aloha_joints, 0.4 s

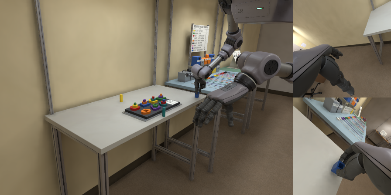R joints -44 23 93 -1 -80 152, 5 -500 896, 0 0 -100, -77 -64 0, 22, tips 15 28 124, 22 65 125, 5 66 125, -11 40 64, -27 38 58. L joints -3 20 105 22 -58 -7, 493 357 1074, 12 3 -99, -98 18 -11, 96, tips 15 12 123, 26 -105 124, 5 -106 125, -16 -106 122, -40 -102 103. Torso joints 726. Base. Camera 885 846 1340, -30 -90 -31, -95 31 2
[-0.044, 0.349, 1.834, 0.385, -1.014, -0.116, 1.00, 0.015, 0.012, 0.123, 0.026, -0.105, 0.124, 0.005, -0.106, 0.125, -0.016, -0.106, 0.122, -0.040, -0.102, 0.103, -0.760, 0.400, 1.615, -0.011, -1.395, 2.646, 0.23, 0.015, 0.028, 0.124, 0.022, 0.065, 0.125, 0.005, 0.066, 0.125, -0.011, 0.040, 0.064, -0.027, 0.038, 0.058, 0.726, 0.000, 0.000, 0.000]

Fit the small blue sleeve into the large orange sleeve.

[-0.044, 0.349, 1.834, 0.385, -1.014, -0.116, 1.00, 0.015, 0.012, 0.123, 0.026, -0.105, 0.124, 0.005, -0.106, 0.125, -0.016, -0.106, 0.122, -0.040, -0.102, 0.103, -0.817, 0.435, 1.729, 0.004, -1.448, 2.654, 0.07, 0.019, 0.056, 0.114, 0.021, 0.050, 0.120, 0.005, 0.052, 0.119, -0.011, 0.040, 0.060, -0.027, 0.038, 0.055, 0.726, 0.000, 0.000, 0.000]
